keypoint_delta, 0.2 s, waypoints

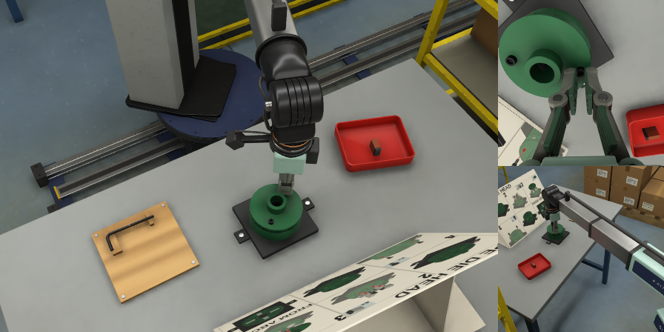R 73 867 551, 0 100 0, 8 0 100, 8. Base. Camera 944, 1 83 56, 100 -1 0

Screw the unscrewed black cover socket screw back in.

R500500501500500489500500510 B500500500
